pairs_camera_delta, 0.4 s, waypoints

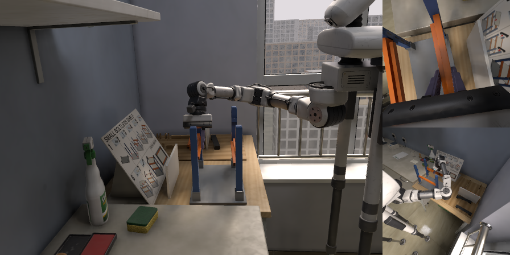R 26 73 1215, 1 99 -15, -100 2 9, 24. Base. Camera 579, -5 -96 -28

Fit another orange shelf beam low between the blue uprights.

position x=+3 y=+11 z=+4 rotation rx=+0.0 ry=+0.0 rz=-0.1 grip=-10 | base forward=+0 left=+0 turn_left=+0.0
